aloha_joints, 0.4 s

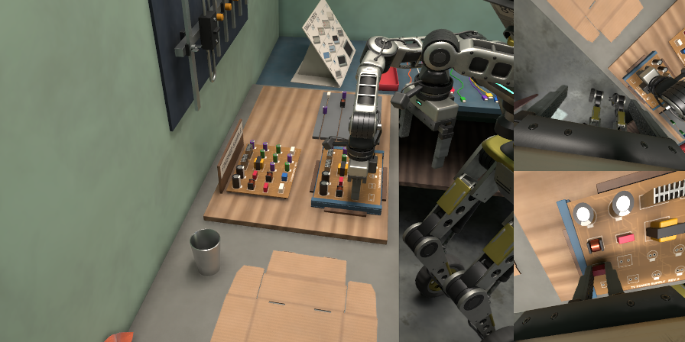R joints 97 6 -108 67 -76 77 -90, 510 -3 61, 0 0 -100, -52 -85 0, 21. L joints 134 27 -119 70 -52 99 -144, 489 191 327, 0 0 -100, 0 -100 0, 110. Torso joints 342. Base. Camera 1054 882 905, -23 -76 -60, -95 32 -3
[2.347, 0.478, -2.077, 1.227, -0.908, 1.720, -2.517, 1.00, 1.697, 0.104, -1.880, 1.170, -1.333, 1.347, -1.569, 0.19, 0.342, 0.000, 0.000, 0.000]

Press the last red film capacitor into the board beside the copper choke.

[2.339, 0.470, -2.078, 1.210, -0.909, 1.724, -2.526, 1.00, 1.652, 0.094, -1.900, 1.150, -1.355, 1.316, -1.577, 0.00, 0.341, 0.000, 0.000, 0.000]
